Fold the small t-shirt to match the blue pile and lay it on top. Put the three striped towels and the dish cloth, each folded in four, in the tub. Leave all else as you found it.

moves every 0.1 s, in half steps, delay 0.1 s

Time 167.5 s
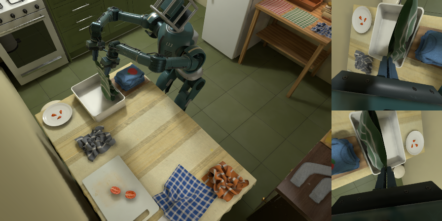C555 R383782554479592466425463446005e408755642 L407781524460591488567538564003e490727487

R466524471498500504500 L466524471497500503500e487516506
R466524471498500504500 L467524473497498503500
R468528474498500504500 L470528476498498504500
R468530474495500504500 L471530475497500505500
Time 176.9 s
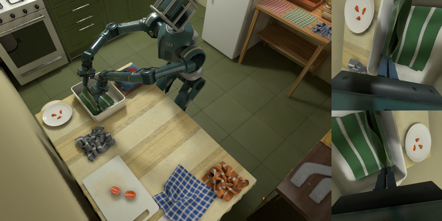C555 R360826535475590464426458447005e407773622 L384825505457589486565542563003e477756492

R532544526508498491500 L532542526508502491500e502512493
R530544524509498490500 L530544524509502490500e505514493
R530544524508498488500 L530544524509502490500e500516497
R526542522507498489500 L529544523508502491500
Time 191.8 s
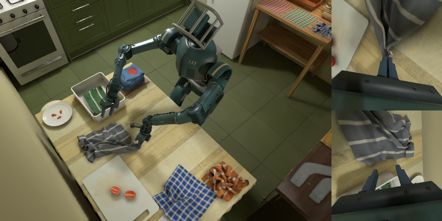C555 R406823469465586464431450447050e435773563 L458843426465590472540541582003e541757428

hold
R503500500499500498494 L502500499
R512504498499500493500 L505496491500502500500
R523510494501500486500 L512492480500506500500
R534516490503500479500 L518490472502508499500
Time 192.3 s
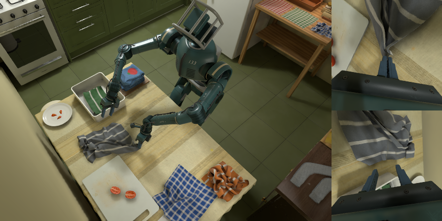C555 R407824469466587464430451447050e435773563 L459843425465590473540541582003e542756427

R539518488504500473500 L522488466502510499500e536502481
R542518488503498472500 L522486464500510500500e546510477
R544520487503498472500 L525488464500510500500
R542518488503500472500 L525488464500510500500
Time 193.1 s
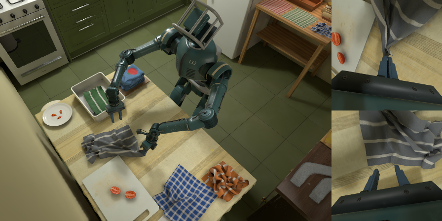C555 R423831464502595468418483445044e439778555 L467837410462590478551540576003e557757420

R515508496501500489500 L508496488
R507504499 L505498493
hold
R500498500
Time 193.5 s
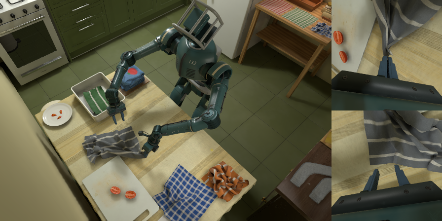C555 R427833463510594468417490445044e440780553 L469836407461590479553540574003e560757419

hold
hold
R502502499
R512512498502506499500
R523524496503510497500
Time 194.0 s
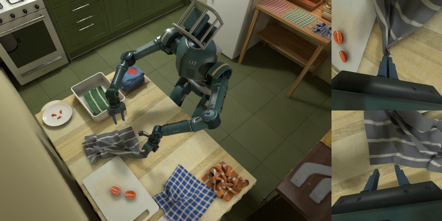C555 R427833463509594468417490445044e440779553 L469836407461590479553540574003e560757419

R536534496504514499500
R543540495506518498500e506512495
R542538494506518498500
R535532495504516499500
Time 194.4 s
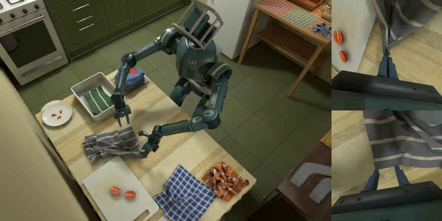C555 R435840462508595471411493455044e441782553 L469836407461590479553540574003e560757419

R527526495503512497500
R519518497502508499500
R510508499
R504502499500502500500
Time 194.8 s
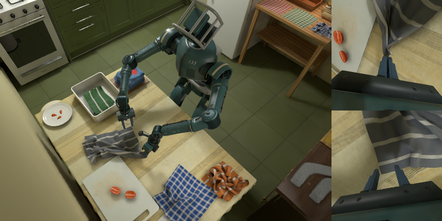C555 R440845461506596472408495462044e442785551 L469836407461590479553540574003e560757419

R500500500
hold
R500502500
R500508500
R501518502
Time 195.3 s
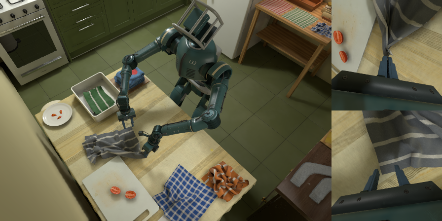C555 R440845461506596472407495463044e442785551 L469836407461590479553540574003e560757419

R504524502
R504526502
R504522502
R501514502
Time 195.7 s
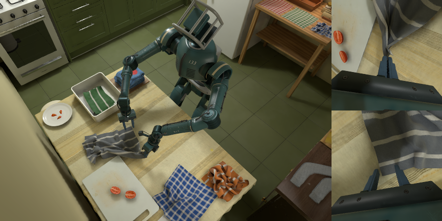C555 R441850461506596472407495462044e443787551 L469836407461590479553540574003e560757419

R500508500
hold
R500502500
L499500498
hold
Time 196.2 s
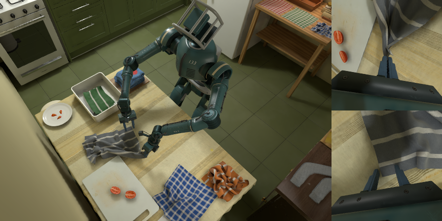C555 R441851461506596472407495462044e443788551 L470836407461590479553540574003e560757419

hold
hold
R500502500500500500494
R496504498
R492504496500500500494
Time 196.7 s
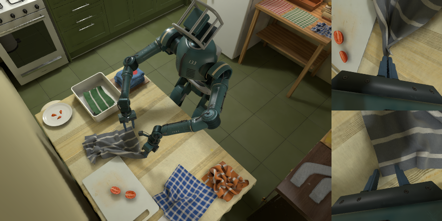C555 R441851461506596472407495462041e443788551 L469836407461590479553540574003e559757419

R489506496500500500494
R488506495500500500494
R488506495500500500494
R491506495500500500494
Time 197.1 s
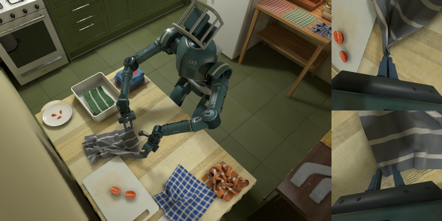C555 R440851461507596472408495462029e444788550 L469836407461590479553540574003e559757419

R493506498501500502494
R497506500501500502494
R500506500500500500494
R501506502500500500494
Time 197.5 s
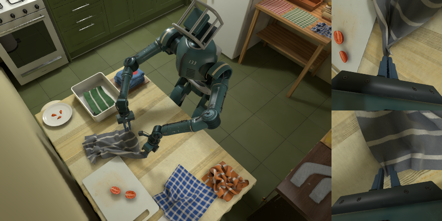C555 R438851460506596472408495462017e444788549 L469836407461590479553540574003e559757419

R501506502500500500495
hold
R503506500502500499497
hold
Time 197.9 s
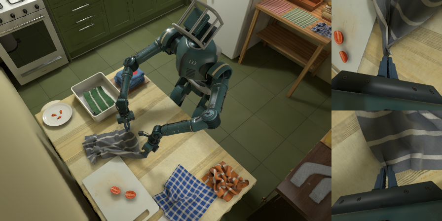C555 R438851460505596472408494462008e444788549 L469836407461590479553540574003e559757419

R500506500502500499497
hold
R501506502500500500500
R501506502500500500504
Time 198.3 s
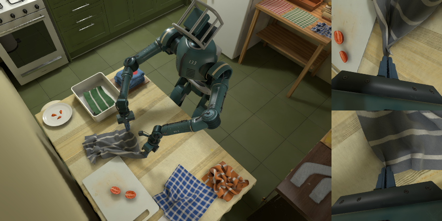C555 R438851460506596472408495462002e444788549 L469836407461590479553540574003e559757419

hold
hold
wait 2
R500504500 L500500500500502500500
R500486500 L500496500502506499500
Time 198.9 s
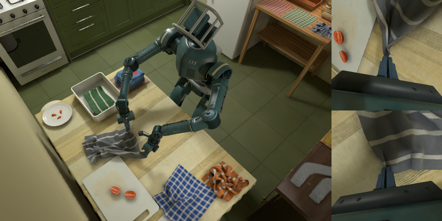C555 R438851460506596472407495462003e444788549 L469836407461590479553540574003e559757419

R501462502500498500500 L500490503506508498500
R498434501495494504500e480466514 L501476504507510496500
R498418504492488506500 L504462507508510494500
R496414508492486506500 L503452510508510494500
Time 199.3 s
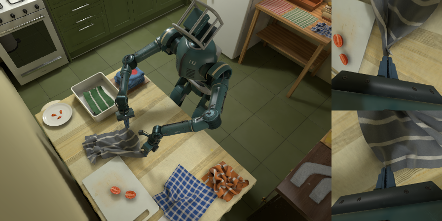C555 R438842460505595470409492460003e442784551 L470833408462591485559537572003e561756419

R495414509492486506500 L502446512509510495500e506476501
R492414509492488506500 L501440510507508496500e507470502
R491416510492492506500 L498436510503506497500
R485418513492494506500 L493434514500506500500
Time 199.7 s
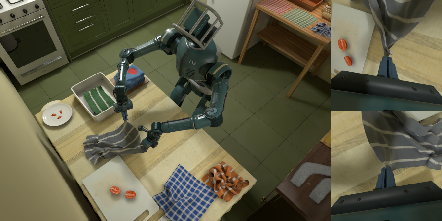C555 R437823462503594465413485452003e438776556 L470821410464593491564531570003e562751419

R480416514492496506500 L492428515500504503500
R476418515494498508500 L492424515500504503500
R475418513494498508500e491460520 L489420515500504503500e501464507
R477418514492496506500e493460519 L489418515e498462510
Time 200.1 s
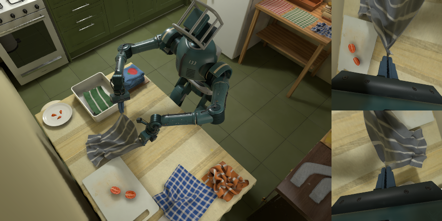C555 R433806465499592460416478451003e435770561 L469805413463592492566533567003e564746420

R477420514492496506500e494464518 L489418515500502503500e498466510
R480418514492498506500e496466517 L490418513500504503500e501468510
R485416513492500509500 L492416512498502504500
R486416512492500509500 L495416512495500507500
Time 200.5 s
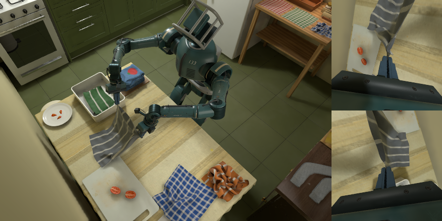C555 R429790468496590456418472451003e434761565 L467789416461592493567534566003e564738422

R486416512493500511500 L497416513494498508500
R488414510492502509500 L499416511492498509500
R491416510491502510500 L501414510492496509500e510462515
R489416509491502510500 L502414512492496509500e510460518
